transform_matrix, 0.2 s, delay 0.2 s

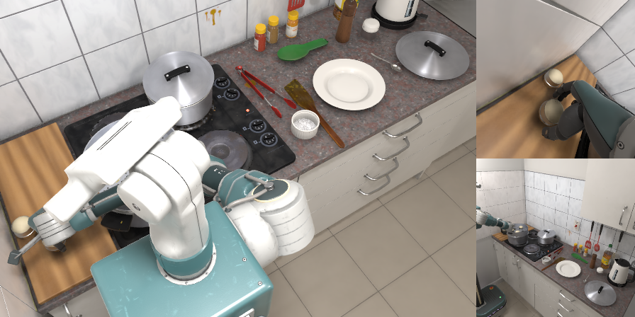R 488 227 35, 1 0 -100, 95 30 1, 67, tips 16 5 125, 24 88 126, 6 87 126, -10 40 66, -21 39 60. Base. Camera -178 56 1084, 49 -30 -82, -52 -85 -1
matrix: -0.298 0.955 0.006 0.488 0.955 0.298 0.000 0.227 -0.002 0.006 -1.000 0.035; gripper: 0.067; thumb: 0.016 0.005 0.125; index: 0.024 0.088 0.126; middle: 0.006 0.087 0.126; ring: -0.010 0.040 0.066; little: -0.021 0.039 0.060
base: 0.000 0.000 0.000

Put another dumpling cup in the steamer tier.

matrix: -0.298 0.955 0.007 0.488 0.955 0.298 0.000 0.227 -0.002 0.007 -1.000 0.035; gripper: 0.058; thumb: 0.015 0.009 0.125; index: 0.024 0.084 0.126; middle: 0.006 0.081 0.126; ring: -0.010 0.041 0.066
